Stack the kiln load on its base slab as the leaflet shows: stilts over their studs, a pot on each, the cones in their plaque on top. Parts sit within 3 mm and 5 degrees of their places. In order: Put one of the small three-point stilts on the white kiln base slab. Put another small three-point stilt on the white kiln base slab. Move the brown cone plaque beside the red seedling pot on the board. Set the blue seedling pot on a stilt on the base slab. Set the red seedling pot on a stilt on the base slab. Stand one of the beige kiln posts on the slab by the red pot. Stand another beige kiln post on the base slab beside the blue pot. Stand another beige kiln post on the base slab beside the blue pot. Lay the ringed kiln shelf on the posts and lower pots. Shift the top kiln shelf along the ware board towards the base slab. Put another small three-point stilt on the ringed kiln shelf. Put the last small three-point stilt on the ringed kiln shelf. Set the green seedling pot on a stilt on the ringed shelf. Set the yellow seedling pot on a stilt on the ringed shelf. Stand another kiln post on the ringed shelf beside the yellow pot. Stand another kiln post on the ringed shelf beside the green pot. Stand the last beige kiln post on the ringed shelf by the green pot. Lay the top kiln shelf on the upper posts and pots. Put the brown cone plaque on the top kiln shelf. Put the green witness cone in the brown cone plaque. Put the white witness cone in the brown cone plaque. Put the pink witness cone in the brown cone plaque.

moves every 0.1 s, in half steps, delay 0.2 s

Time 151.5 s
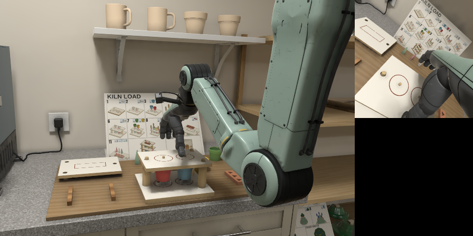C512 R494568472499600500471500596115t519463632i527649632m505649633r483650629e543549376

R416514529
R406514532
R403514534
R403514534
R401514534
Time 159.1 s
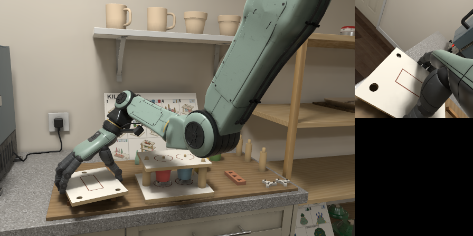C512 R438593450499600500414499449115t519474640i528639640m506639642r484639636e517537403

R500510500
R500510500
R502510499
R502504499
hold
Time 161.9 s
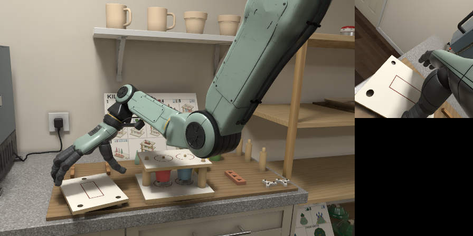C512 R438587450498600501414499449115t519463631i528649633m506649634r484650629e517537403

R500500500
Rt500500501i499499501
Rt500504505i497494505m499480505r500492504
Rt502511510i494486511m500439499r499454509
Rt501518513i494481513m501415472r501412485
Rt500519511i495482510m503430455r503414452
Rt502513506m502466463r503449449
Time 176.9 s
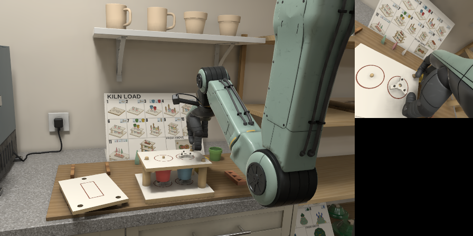C512 R517570478499600500499500600028t522524629i522589631m508552589r486549579e545549374

R589528504499562498500
R592530505499564498500
R594532504501566497500
R593530502501566497500
R593530502501566497500
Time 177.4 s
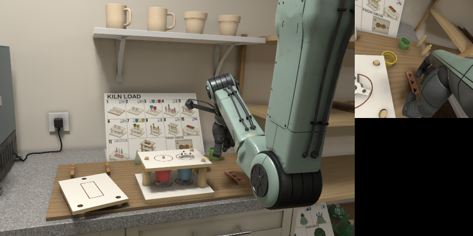C512 R542577479499600500556501583028t522524629i522589631m508552589r486549579e546549373

R594530504499566498500
R592530505499564498500
R590528506499564498500
R587530503498562496500
R575536502498552496500
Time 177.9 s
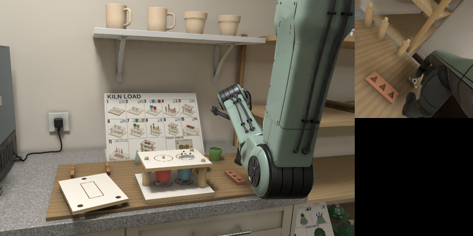C512 R568585480498600500594501535028t522524629i522589631m508552589r486549579e547548382

R557540502501540497500
R534540501501524497500
R515536499499510498500
R504522500
hold
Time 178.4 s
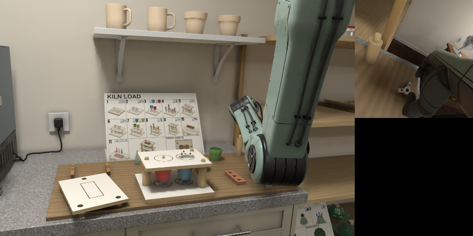C512 R581596481500600500600500503028t522524629i522589631m508552589r486549579e548547390

R500500500
hold
R500502500
R499514498
R499526498
R499528498
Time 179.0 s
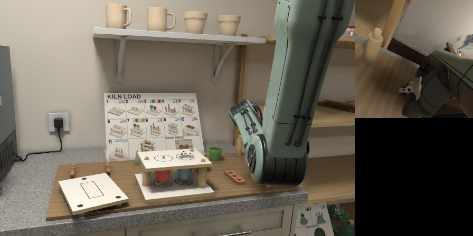C512 R581598481500600500600500503028t522524629i522589631m508552589r486549579e548547390

R500520500
R500510500
hold
R500502500t500502500i500498500
Rt500505500i500495500
Rt500505500
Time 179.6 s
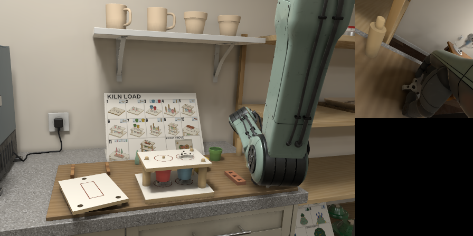C512 R581602481500600500600500503028t522524629i522589630m508552589r486549579e548547389

Rt500504500i500495500
Rt500503500i500495500
hold
Rt500498500i500500501
Rt500500499i500499499m500500499r500500499
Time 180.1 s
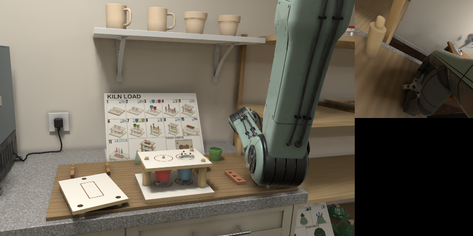C512 R581603481500600500600500503018t522529629i523582630m508552589r486549579e548547389

Rt501503499i501497499m500500496r500500496
Rt501503499
Rt501504499i501495499m500500496r500500497
Rm500500496r500500497
Rt500504499m500500496r500500497
Rm500500496r500501497
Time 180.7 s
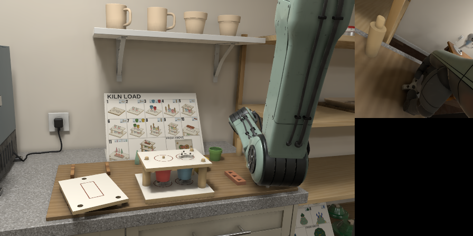C512 R581603481500600500600500503017t523530628i523581630m508552584r486549575e548547389

Rm500500496r500501497
R500496500t499501500i500497500r500501497
R498480501m500501499r500501499
R493462499500496500500i500497499m500500502r500500501
R476456497500486500500
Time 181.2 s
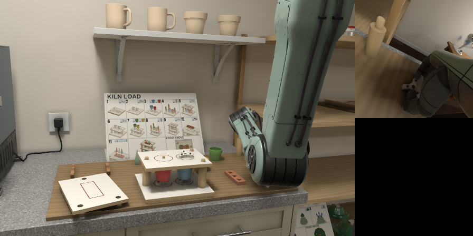C512 R581601481500600500600500504017t522530629i523581631m508553579r486550570e548547389

R455458496500474500500
R434458493499462498500
R418456492500452500500t500502499i501496499
R408456491500448500500m500501499r500500499
R406456492500446500500t500503498i501495498m500501498
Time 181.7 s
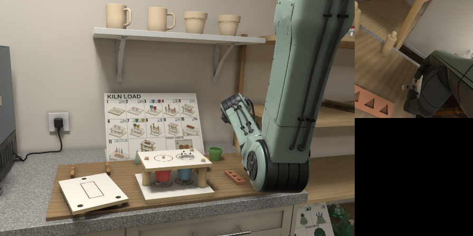C512 R567588479501600500595499532017t522530629i523581631m508553581r486550572e546548381

R406456492499444503500m500501497r500501498
R406456492499444503500m500500497r500501498
R404456492499444503500r500501498
R404458492498444501500m500500498r500501498
R402462492498442501500
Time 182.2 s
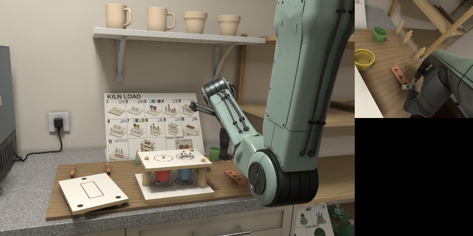C512 R540576477501600500565499576017t522531629i523581630m508553577r486551569e545549374

R400468492499442503500
R397480492499440503500
R395490492499438503500
R394500493499438503500
R397508492499440503500
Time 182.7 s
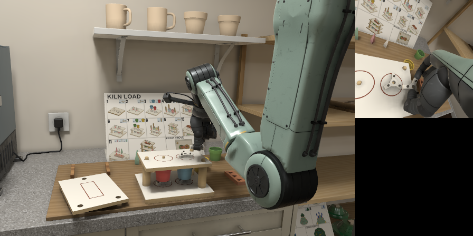C512 R512569474502600500514499599017t522531629i523581630m508554576r486552568e544549374

R411512491499448503500
R430512495499458503500
R454518498500474504500
R479526499500488504500
R493520499
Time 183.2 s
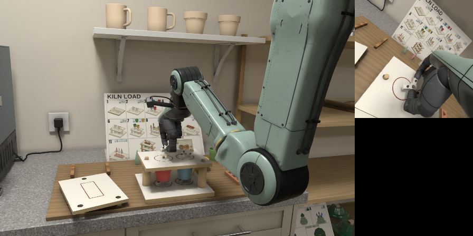C512 R491572473502600501471500596017t522531629i523581630m508554576r486552568e542549376

Rt500502499
Rt500500499i500497499m500500502r500499501
Rm500500503r500499503
Rm500499504r500498504
R500506500497500499500m500499504
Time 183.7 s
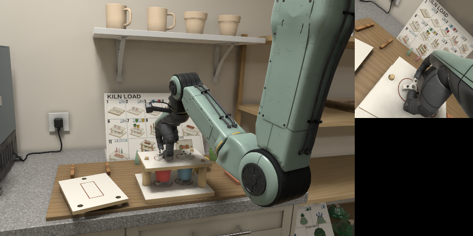C512 R490574473500600500469500595018t522530628i523581630m508554578r486551569e542549375

R500512500
R500512500
R500512500
R500508500
hold
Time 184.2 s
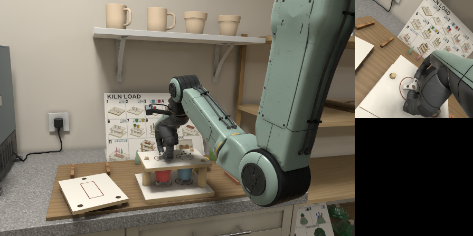C512 R490577473501600499469501595018t522530628i523581630m508553581r486550572e542549375

hold
Rt500501500i500499500
Rt501500500i500499500
Rt500499500i500501500
hold
Rt500499500i500502500
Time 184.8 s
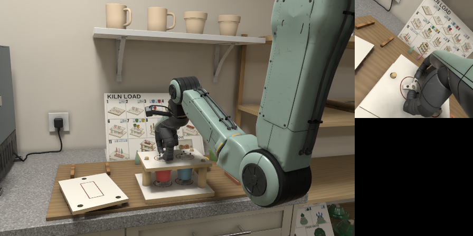C512 R490577473501600499469501595018t523530629i523581630m508553581r486550572e542549375

Rt500498500
Rt499494500i499506500
Rt499494500i499508500m500500504r500499504
Rt499497500i498509500m500500506r500499506
Ri499506500m500500506r500499506
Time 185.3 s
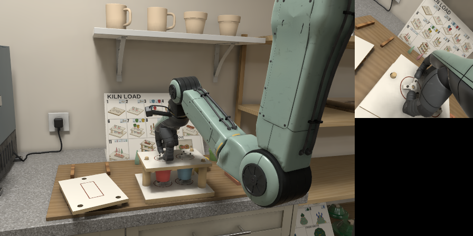C512 R490577473501600499469501595025t522525629i523585630m508553582r486550572e542549375

Rm500500504r500500504
hold
hold
R500480500i500500501m500500501
R500460500i500499501
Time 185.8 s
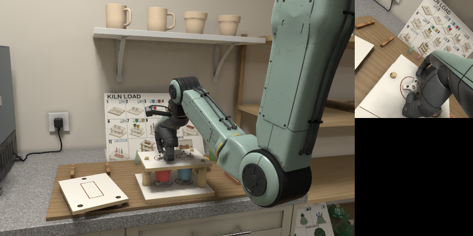C512 R490577473501600499469501595030t522523629i522592630m508552589r486549579e542549375

R500454500i500497500
R500460500
R500476500
Ri500499500
hold
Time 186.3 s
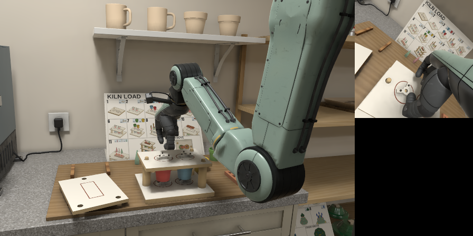C512 R490568473501600499469501595029t522523629i522590630m508552590r486549579e541549378

hold
Rt500500501i500501502m500500501
Rt501495510i500509512m499501514
Rt502482518i503522519m499511537
Rt502471517i504530515m499545554
Rt499472509i506524506m501569544
Rt497481501i505509501m502560521
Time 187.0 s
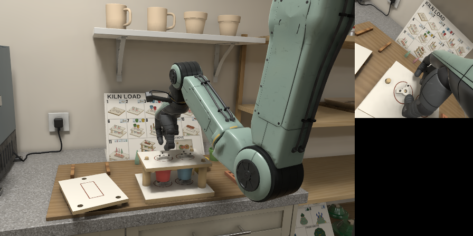C512 R490567473501600499469501595051t523512643i523607647m506557617r486549579e540549379

Rt496492499i505504500m501533503
Rt498497499
hold
hold
R503480505t500503501i500497500m500496500
